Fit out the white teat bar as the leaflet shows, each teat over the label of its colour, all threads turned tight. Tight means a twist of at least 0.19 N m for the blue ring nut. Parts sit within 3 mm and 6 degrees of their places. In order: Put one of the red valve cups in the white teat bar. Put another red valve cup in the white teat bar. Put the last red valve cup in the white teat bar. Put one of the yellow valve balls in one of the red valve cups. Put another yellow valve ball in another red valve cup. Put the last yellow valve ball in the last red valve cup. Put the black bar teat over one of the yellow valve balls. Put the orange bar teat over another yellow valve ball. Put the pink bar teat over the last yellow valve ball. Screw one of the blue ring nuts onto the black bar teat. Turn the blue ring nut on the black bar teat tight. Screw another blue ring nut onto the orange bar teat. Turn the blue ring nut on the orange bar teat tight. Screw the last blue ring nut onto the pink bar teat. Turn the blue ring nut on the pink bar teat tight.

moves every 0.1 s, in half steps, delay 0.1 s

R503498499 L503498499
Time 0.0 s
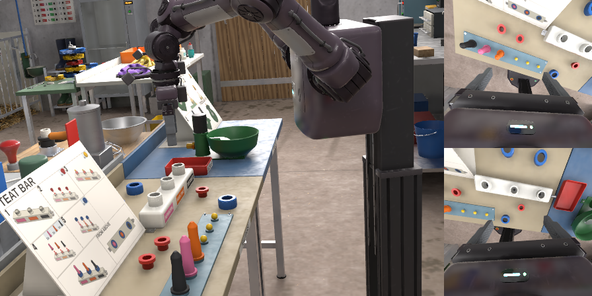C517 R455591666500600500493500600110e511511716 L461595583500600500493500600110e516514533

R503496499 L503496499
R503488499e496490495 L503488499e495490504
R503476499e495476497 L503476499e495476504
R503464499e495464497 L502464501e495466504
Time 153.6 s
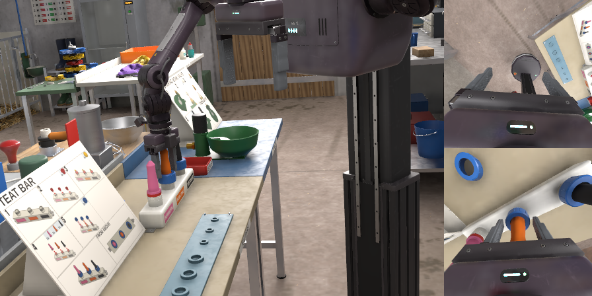C517 R443643662500600500556500583063e484515687 L507549479500600500437500577110e582469476

R503498499500428500500
R503498499500404500500
R503498499500392500500e491498496
R503498499500388500500
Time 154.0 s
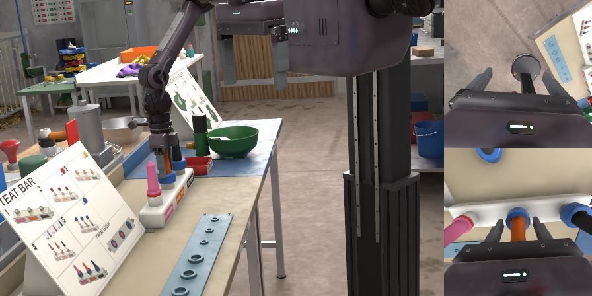C517 R444643661500600500497500600063e483514686 L507549479500600500437500577110e582469476

R501498498500388500500
R504498500502388501500
R503498499502390501500e496502500
R503498502500390500500
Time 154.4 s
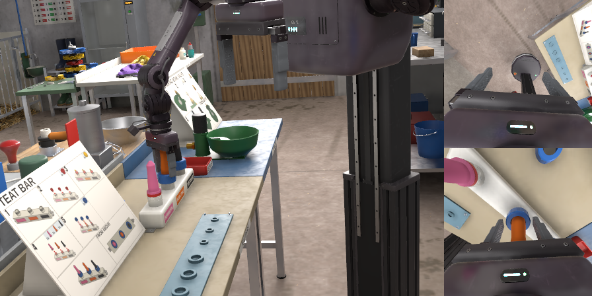C517 R444642661500600500423500563063e482513686 L507549479500600500437500577110e582468476

R502498501500388500500
R504498500500388500500
R501498498500388500500
R501498498499388502500
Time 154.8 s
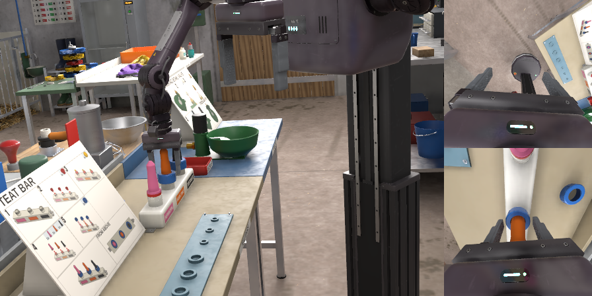C517 R444642661500600501400500495063e481512685 L507549479500600500437500577110e582468476

R503498499499388502500e498500499
R504498500500388500500
R503496499500388500500
R503498499500388500500
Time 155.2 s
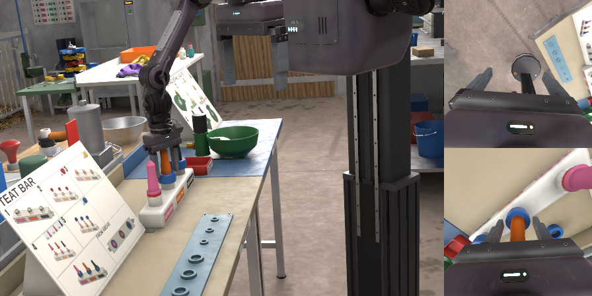C517 R444642661500600500447500415063e480511685 L507549479500600500437500577110e582468476

R501498498500390500500
R501498498499390502500
R503498499499388502500e498500499
R503498502500388500500
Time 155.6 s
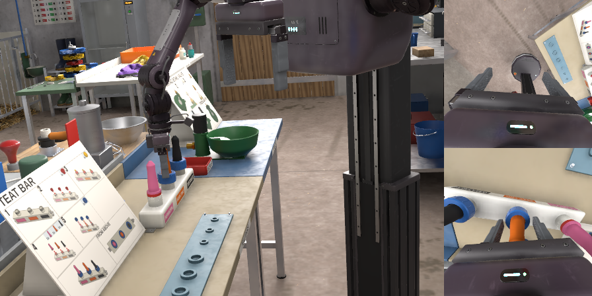C517 R443642661500600500519500402063e479510684 L507549479500600500437500577110e582468476

R502498501500404500500
R503498499500430500500
R503498499500458500500
R503498499500482500500
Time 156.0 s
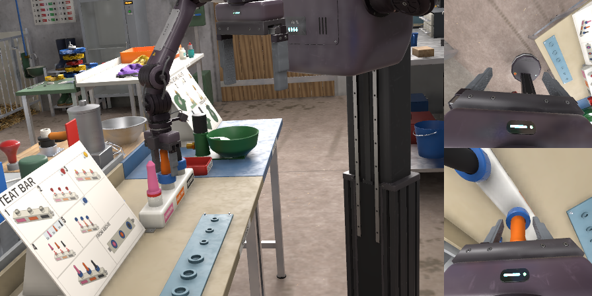C517 R444642661500600500578500437063e479509684 L507549479500600500437500577110e582468476

hold
hold
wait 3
R503498502
hold
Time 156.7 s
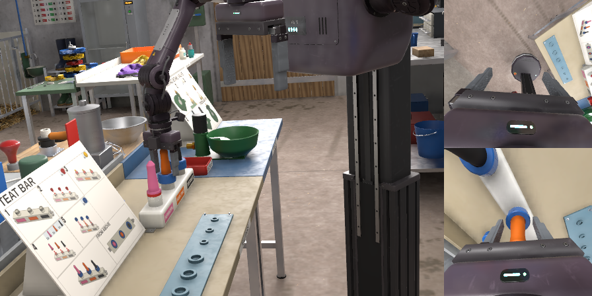C517 R444642661500600500583500444063e479509683 L507549479500600500437500577110e582469476

hold
R503498499499500502481
hold
hold
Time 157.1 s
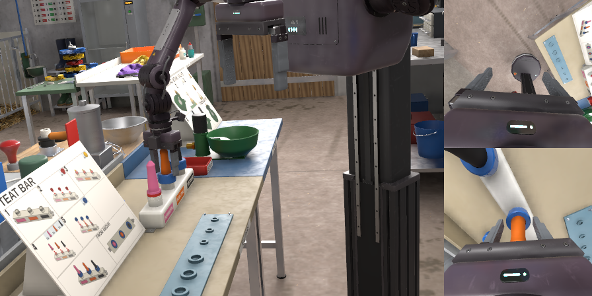C517 R444642661500600499583500444063e479509684 L507549479500600500437500577110e582469476

hold
hold
hold
hold
R502498501500518500500
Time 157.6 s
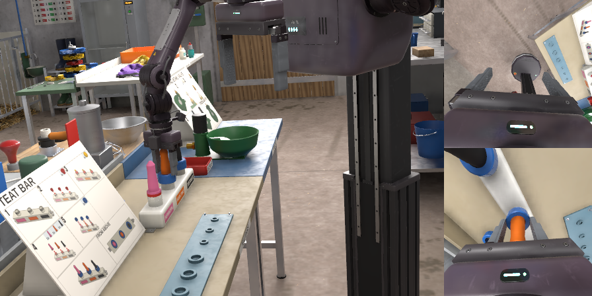C517 R444642661500600499583500444050e479509684 L507549479500600500437500577110e582468476

R502498501500544500500
R502498501500572500500
R502498501501592498500e504510505
R502498501501602498500
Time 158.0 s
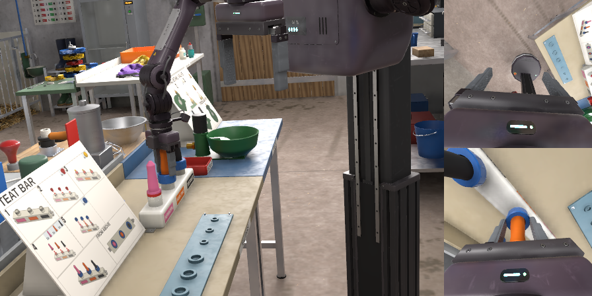C517 R444642661500600499554500416050e480510684 L507549479500600500437500577110e582468476

R502498501500604500500
R502500501500604500500
R502500501500604500500
R502500501500604500500
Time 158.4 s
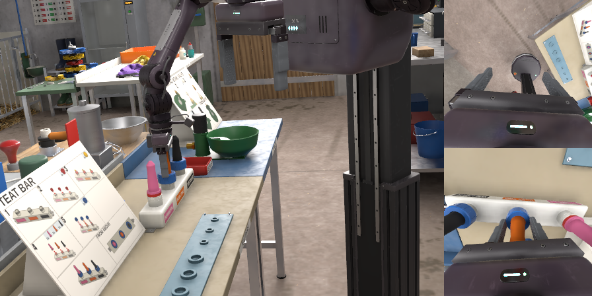C517 R444642661500600500488500401050e480510684 L507549479500600500437500577110e582468476

R502500501500606500500e502506501
R502500501500606500500
R502500501500604500500
R502500501500604500500e504508505
